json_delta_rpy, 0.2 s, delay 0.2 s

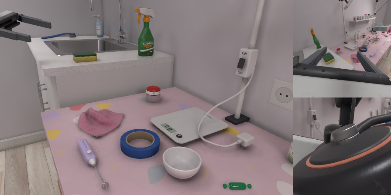R 744 -87 281, 12 -97 -19, -96 -7 -27, 128. Camera 28 -692 365, 90 22 -38, 25 -97 2

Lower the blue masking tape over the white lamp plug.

{"arm": {"position": {"x": -14.5, "y": -26.1, "z": 7.2}, "rotation": {"roll": 6.2, "pitch": -11.0, "yaw": -8.6}}}
